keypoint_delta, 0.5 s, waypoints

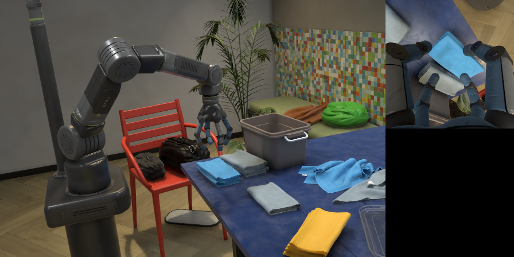R 31 489 1502, 0 100 0, -34 0 94, 74, tips 0 -50 147, 40 0 147, 0 40 147, -40 0 147. Camera 1400, -3 27 96, 100 10 0

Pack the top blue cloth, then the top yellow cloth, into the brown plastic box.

R505591579499501515505501487t500512500i497500500m500497500r503500500
